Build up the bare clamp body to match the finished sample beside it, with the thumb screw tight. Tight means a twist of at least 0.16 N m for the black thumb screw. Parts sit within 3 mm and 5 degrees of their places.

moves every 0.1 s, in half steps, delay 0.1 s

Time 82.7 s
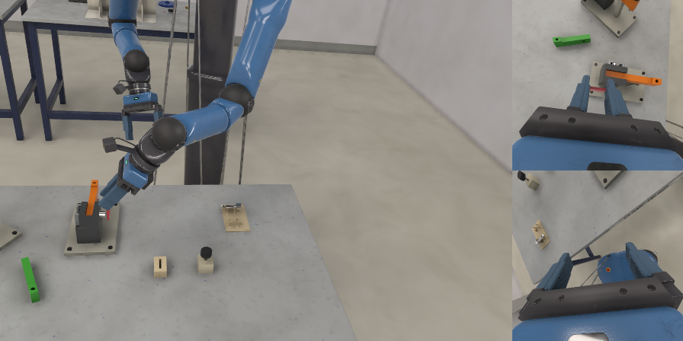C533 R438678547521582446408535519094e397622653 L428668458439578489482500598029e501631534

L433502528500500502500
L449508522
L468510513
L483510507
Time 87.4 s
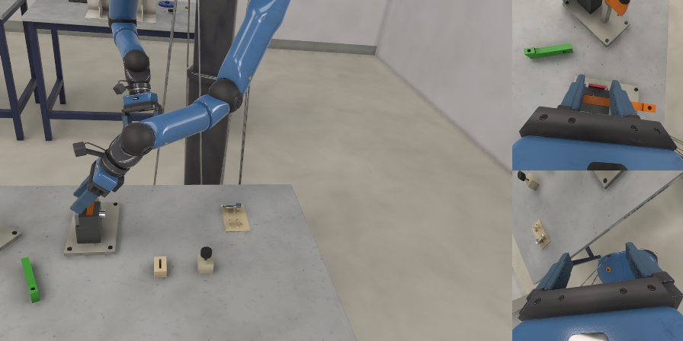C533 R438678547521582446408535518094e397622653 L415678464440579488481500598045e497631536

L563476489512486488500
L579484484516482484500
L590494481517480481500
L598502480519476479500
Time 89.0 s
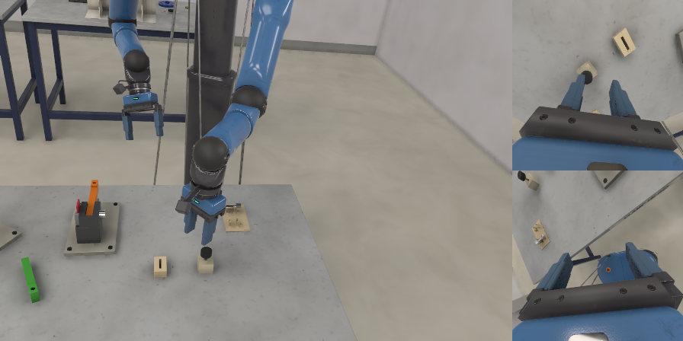C533 R438678547521582446408535519094e397622653 L492685448497600500418497558045e513629526

L518508497501496494500
L506502499500498498500
hold
hold
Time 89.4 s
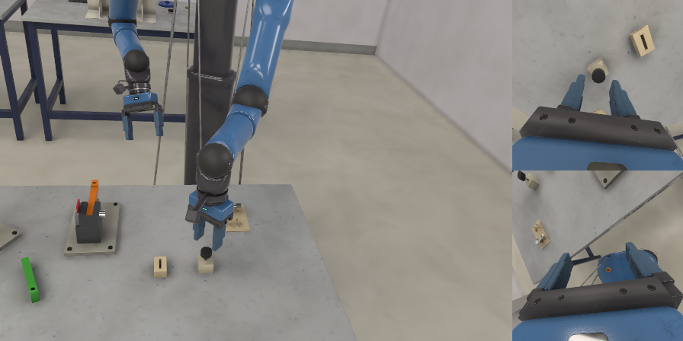C533 R438678547521582446408535518094e397622653 L495687448500600500416500555045e513629525

hold
L498506500
L498512500
L498522500498500500500
L498530502
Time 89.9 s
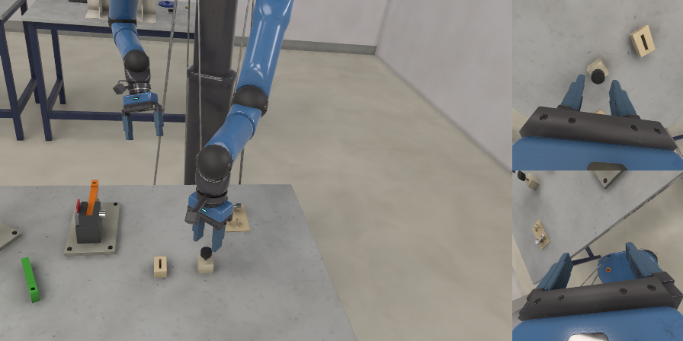C533 R438678547521582446408535519094e397622653 L495689448500600500416500555045e513629526

L500534502
L500530502
L500522500
L500516500
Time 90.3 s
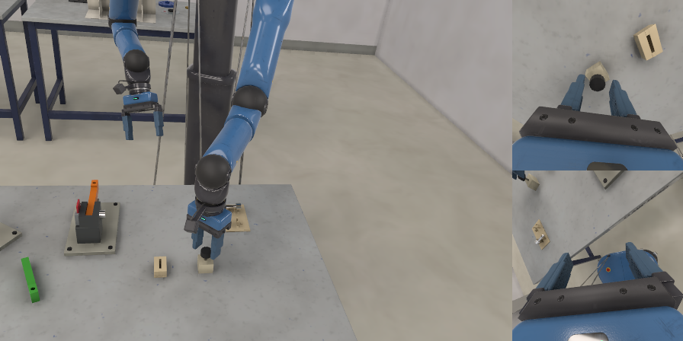C533 R438678547521582446408535519094e397622653 L495696448500600500416500555045e513629526

hold
hold
L500498500500500500472
hold
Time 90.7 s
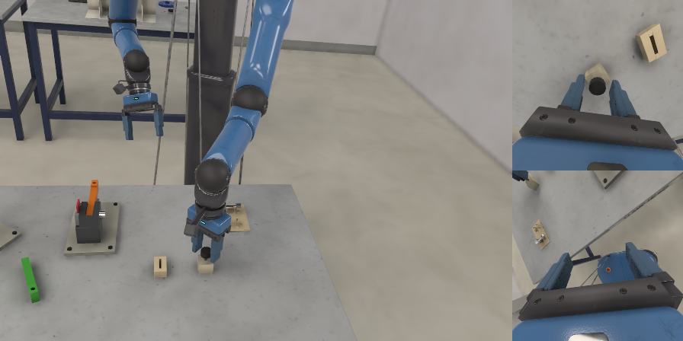C533 R438678547521582446408535518094e397622653 L495697448500600500416500555045e513629525

L500500500
hold
hold
hold
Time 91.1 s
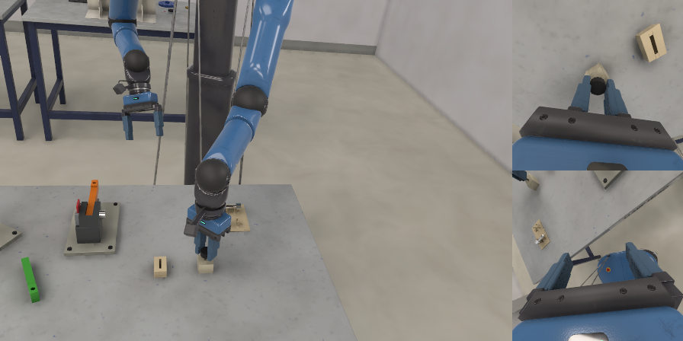C533 R438678547521582446408535519094e397622653 L495697448500600500416500555027e513629525

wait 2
L500496500
L500490500
L500484500
L500476502
L497466505500502500500
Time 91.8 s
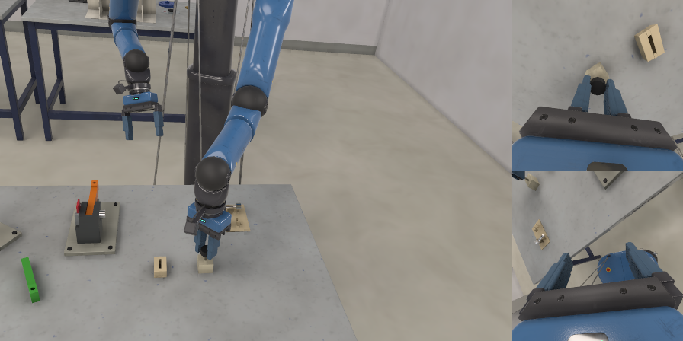C533 R438678547521582447408535519094e397622653 L495695448500600500416500555027e513629526

L489460508500504500500
L472458516500506500500
L459458522500508500500
L442460533502512500500
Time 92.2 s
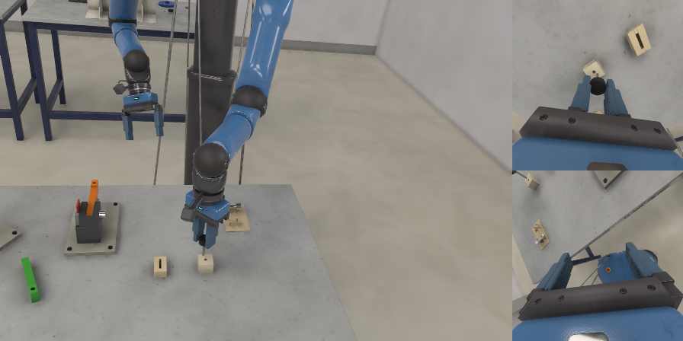C533 R438678547521582447408535519094e397622653 L491686450500600499418501558027e511631528

L429464541502514500500
L422470544500516500500
L418474546500516500500
L414476549500516502500
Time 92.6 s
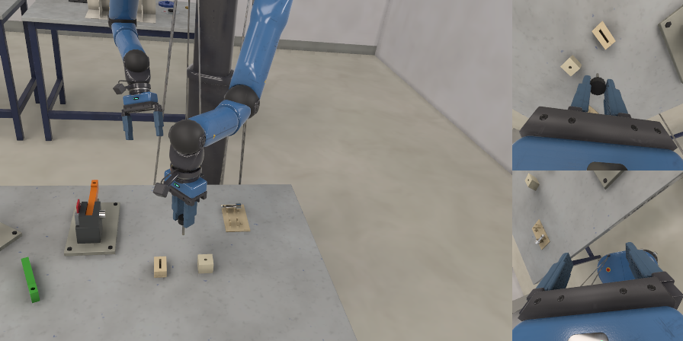C533 R438678547521582447408535519094e397622653 L475679459500600499425501567027e505632533

L414478549502518502500
L414480549502518500500
L412480549500516500500
L412484549500516500500
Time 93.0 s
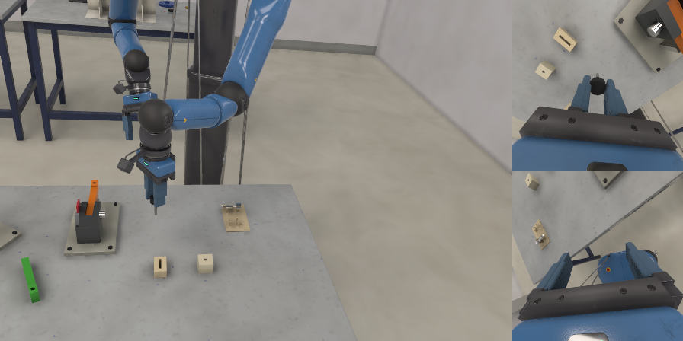C533 R438678547521582446408535519094e397622653 L456674470500600500435501576027e497631536

L412486549500516500500
L412486549500516502500
L414488549500518502500
L416494549500516500500
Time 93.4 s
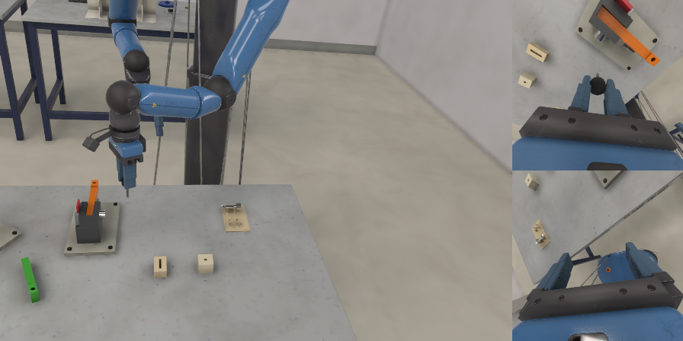C533 R438678547521582446408535519094e397622653 L436671481500600499445501583027e488629539

L418496546500516500500
L431500538500514502500
L446504530500510502500
L463504522500508500500
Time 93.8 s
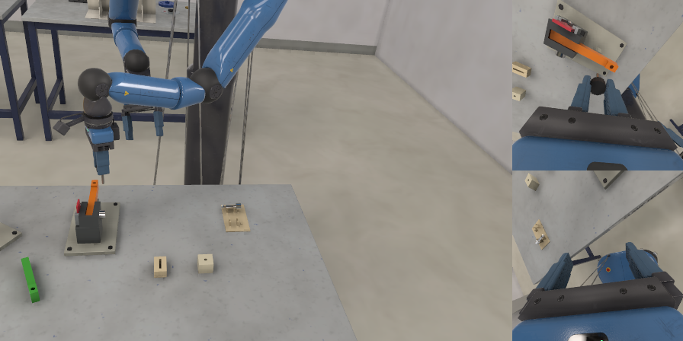C533 R438678547521582446408535519094e397622653 L419671490500600499455501589027e480625540

L478502513
L491502505
hold
hold
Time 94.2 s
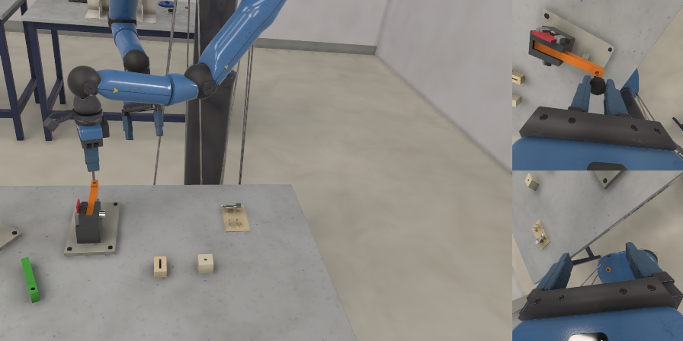C533 R438678547521582446408535518094e397622653 L415671493500600499457501590027e478624541

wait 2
L502502500
L502504500502502502500
L502508500
L500510500
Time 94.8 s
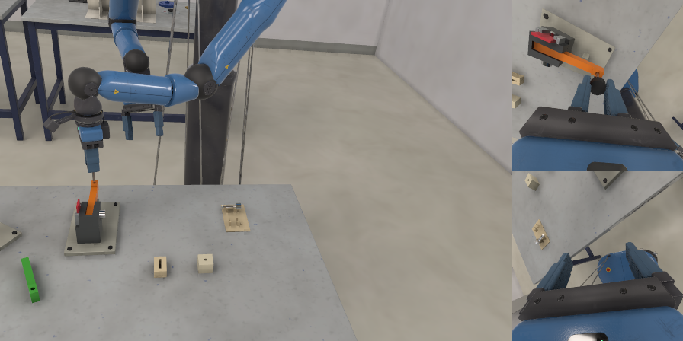C533 R438678547521582446408535519094e397622653 L415672492500600500458500591027e478624541

L500510500
L500508500
L500510502
L500510502
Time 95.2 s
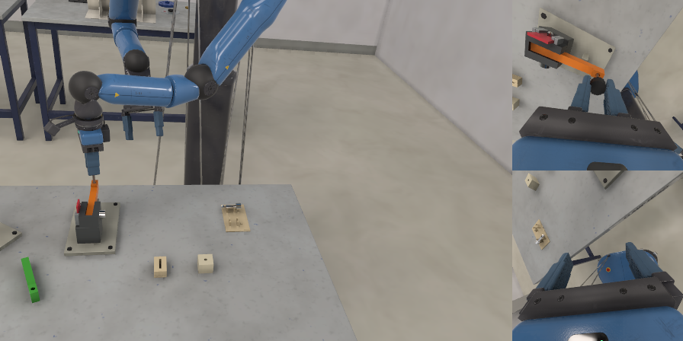C533 R438678547521582446408535519094e397622653 L415675492500600500458500591027e479624541

L500510500
L500510500
L500510500
L500510500
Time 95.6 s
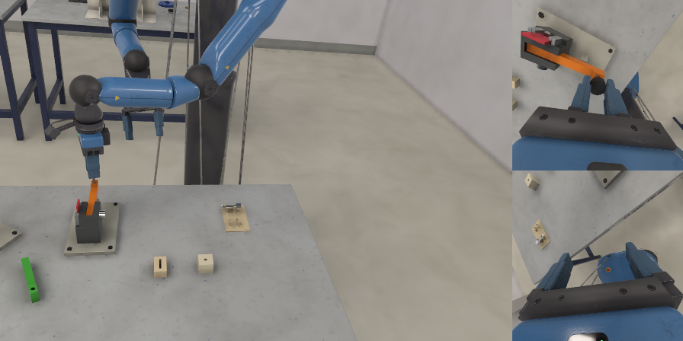C533 R438678547521582446408535519094e397622653 L415677492500600500458500591027e479624541

L500510500
L500510500
L502510500
L500508500
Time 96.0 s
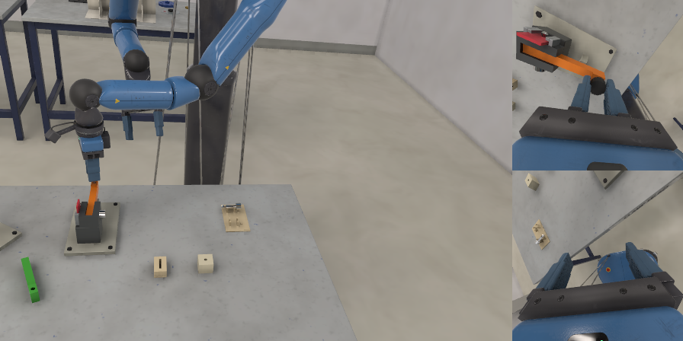C533 R438678547521582446408535519094e397622653 L415679492500600500458500591027e479624541

L500510500
L500510502
L500510502
L500510500
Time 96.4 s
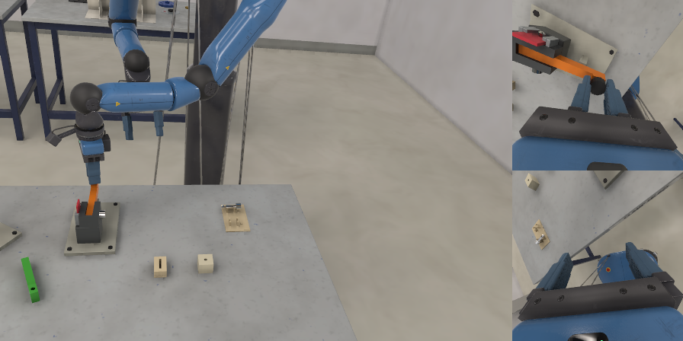C533 R438678547521582446408535519094e397622653 L415682493500600500458500591027e479624541

L500506500
L500502500
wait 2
L500502500500550500500
L500502500500600500500
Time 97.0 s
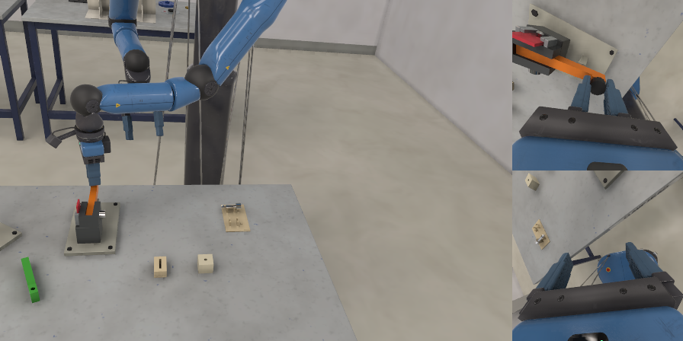C533 R438678547521582446408535518094e397622653 L415682493500600500462500593027e479624541

L500502500500616500500
L500502500500618500500
L500502500500618500500
L500502500500620500500
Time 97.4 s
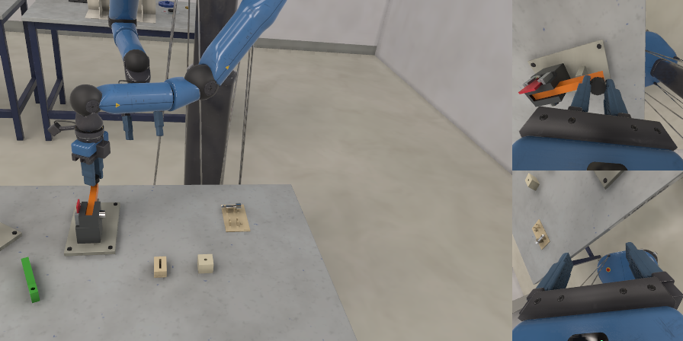C533 R438678547521582446408535518094e397622653 L415683493500600500556500583027e479624541

L500502500500620502500
L500502498500620502500
L500502498498620500500
L500502498498618500500
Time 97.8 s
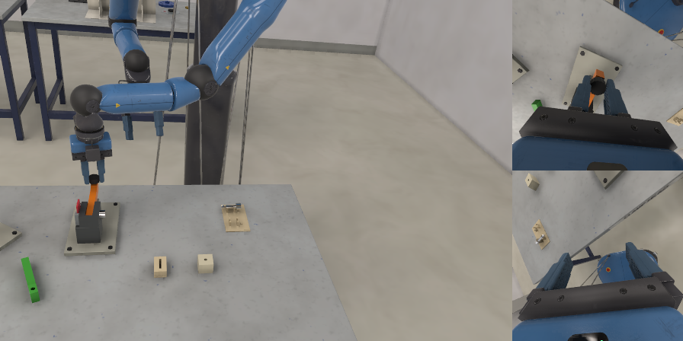C533 R438678547521582446408535518094e397622653 L415683493500600500598500518027e479624541

L500502498500618502500
L500502498500620502500
L500502498500620500500
L500502498500618500500
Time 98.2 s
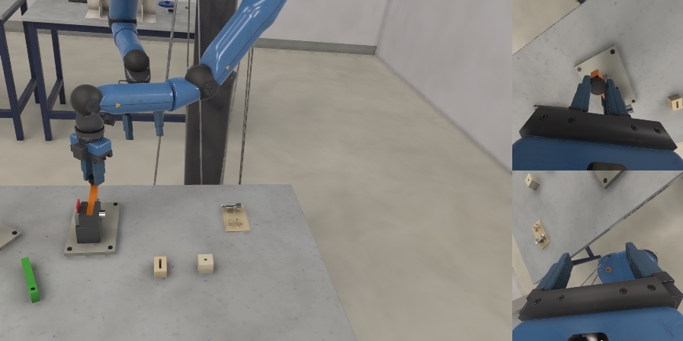C533 R438678547521582446408535518094e397622653 L415683493500600500575500434027e479624541

L500502500500618502500
L500502500500618502500
L500502500500616502500
L500502500500618500500
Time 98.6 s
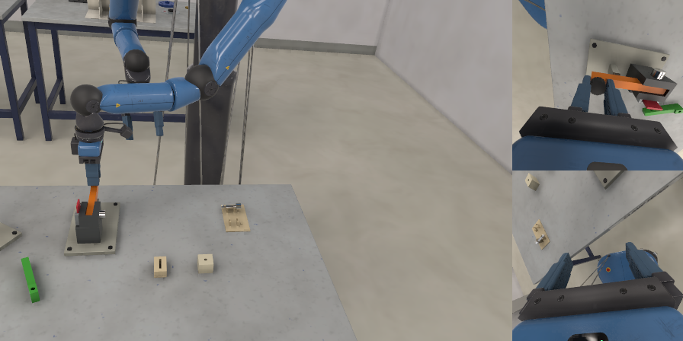C533 R438678547521582446408535518094e397622653 L415683493500600500495500400027e479625541

L500502500500618500500
L500502500500618500500
L500502500500618500500
L500502500500618500500
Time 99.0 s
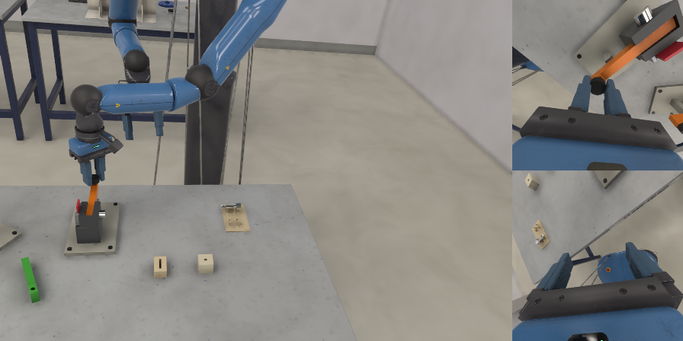C533 R438678547521582446408535518094e397622653 L415683492500600500413500451027e479625541

L500502500500618500500
L500502500500618500500
L500502500500618500500
L500502500500610500510
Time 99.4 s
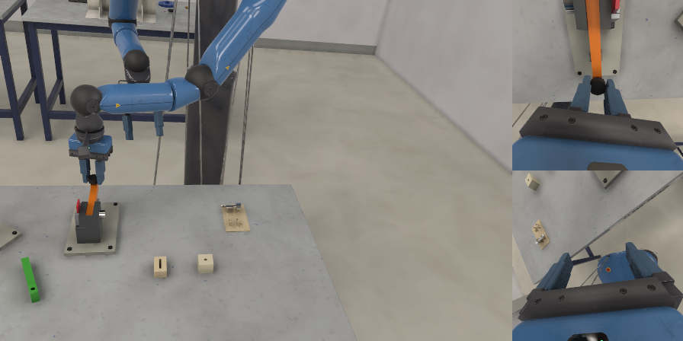C533 R438678547521582446408535518094e397622653 L415683492500600500404500527027e479624541

L500502500500568500500
L502502500500524500500
hold
L500500500
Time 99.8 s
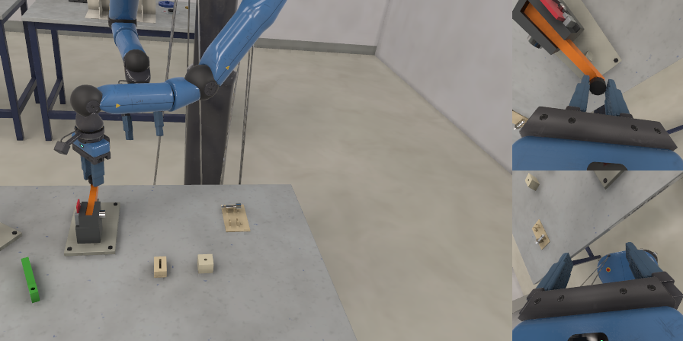C533 R438678547521582446408535518094e397622653 L415683493500600500423500564037e479625541

hold
L500500502500490500500
L500500500500450500500
L500500500502406500500
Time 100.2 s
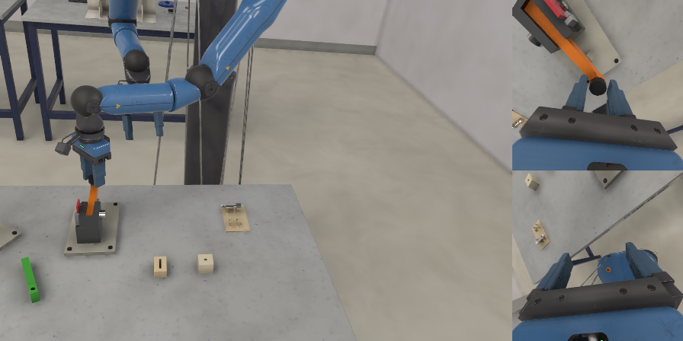C533 R438678547521582446408535518094e397622653 L415683493500600500414500551037e479625541

L500498500502386500500
L500498500500382500500
L500500500500382500500
L500500500500382500500
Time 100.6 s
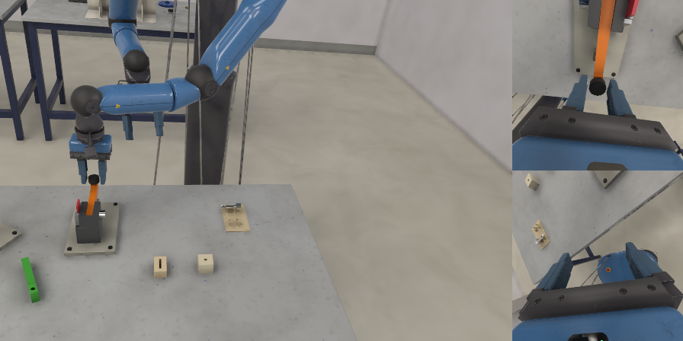C533 R438678547521582446408535519094e397622653 L415683492499600500406500465037e479625541

L500500500500382500500
L500500502502382500500
L500500502502382500500
L500498500500382500500
